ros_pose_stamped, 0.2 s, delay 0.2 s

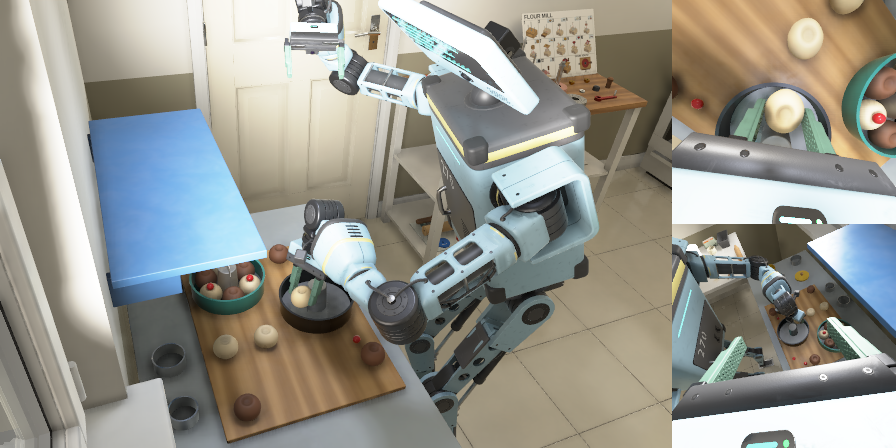R 420 -195 520, 3 82 -57, 100 -3 1, 110. L 471 101 94, 22 21 -95, 68 -73 0, 50. Base. Camera 611 1079 1052, -16 -78 -60, -99 16 6
right_pose: {position: {x: 0.4199, y: -0.1951, z: 0.5195}, orientation: {x: -0.634, y: -0.619, z: -0.336, w: 0.320}}
right_gripper: {position: 0.1100}
left_pose: {position: {x: 0.4711, y: 0.1005, z: 0.0942}, orientation: {x: -0.919, y: -0.363, z: -0.145, w: 0.057}}
left_gripper: {position: 0.0496}
base: {forward: 0.0000, left: 0.0000, turn_left: 0.000}

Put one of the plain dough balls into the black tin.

right_pose: {position: {x: 0.4197, y: -0.1947, z: 0.5204}, orientation: {x: -0.634, y: -0.619, z: -0.337, w: 0.319}}
left_pose: {position: {x: 0.4710, y: 0.1002, z: 0.0789}, orientation: {x: -0.921, y: -0.358, z: -0.145, w: 0.055}}
left_gripper: {position: 0.0487}
base: {forward: -0.0001, left: 0.0000, turn_left: 0.000}
